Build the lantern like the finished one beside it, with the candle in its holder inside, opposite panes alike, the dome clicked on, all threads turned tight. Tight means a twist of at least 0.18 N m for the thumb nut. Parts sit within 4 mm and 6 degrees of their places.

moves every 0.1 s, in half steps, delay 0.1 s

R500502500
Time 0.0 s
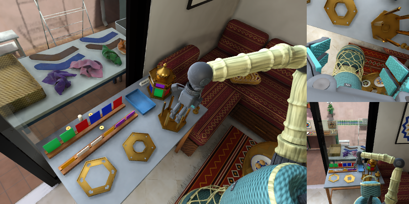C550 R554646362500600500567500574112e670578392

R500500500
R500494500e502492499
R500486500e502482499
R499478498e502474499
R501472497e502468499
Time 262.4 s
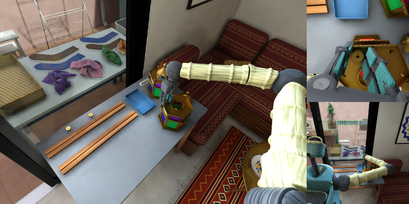C550 R543685412500600500582500557033e653598375

R499500498500402500500
R497498499500402500500e500502500
R499500498500402500500
R501500497500402500500
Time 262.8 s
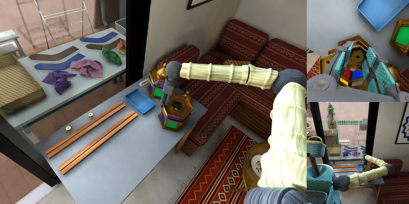C550 R543685412500600500512500599033e653598375

R499498498500402500500e504502499
R499498498500402500500
R500500500500404500500
R499500498500402500500e502504499
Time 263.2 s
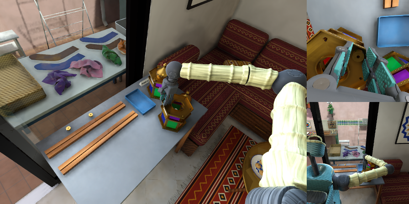C550 R543685412500600500441500581033e654598375

R499498498500402500500
R499498498500402500500
R499496498500402500500
R499498498500402500500e500502500
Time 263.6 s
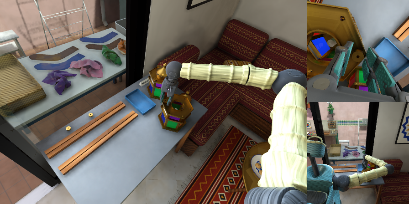C550 R543685412500600500402500518033e653598375

R499500498498402501500
R500502500498402501500
R500498500500402500500e500502500
R499498498500402500500
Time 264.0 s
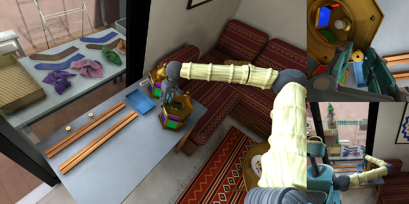C550 R543685412500600500416500445033e654598375

R499500498500412500500
R499498498501438502500
R499500498500466500500
R499498498500486500500
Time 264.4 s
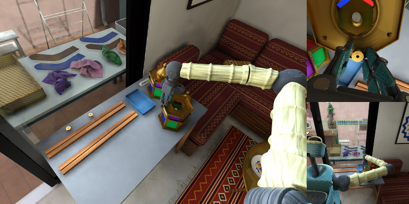C550 R543685412500600500452500412033e653598375

R499498498
hold
R499498498500500500486
hold
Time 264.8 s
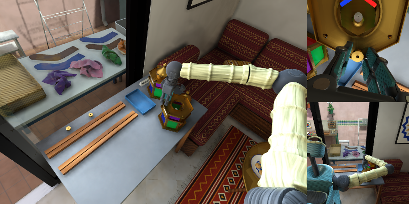C550 R543685412500600500453500411031e654598375

hold
R499500498
hold
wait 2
R499500498500544500500e500506500
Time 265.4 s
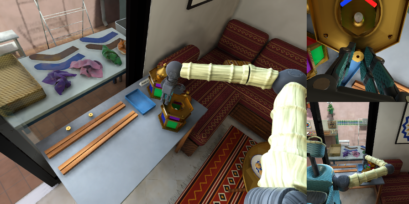C550 R543685412500600500453500411022e654598375

R499500498500586500500
R499500498500598500500e498504501
R499500498500600500500
R499500498500600500500
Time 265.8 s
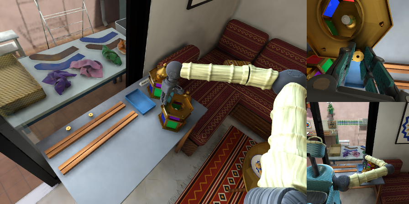C550 R543685412499600500416499446022e654598375

R499500498499600498500e498506501
R499500498499600498500
R499500498500600500500
R499500498502600499500
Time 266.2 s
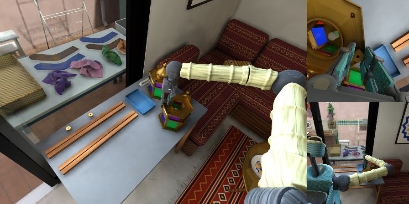C550 R543685412499600500404500529022e654598375

R499500498502600499500e500500500
R499500498500600500500
R499500498500600500500
R499500498500600500500e498506501
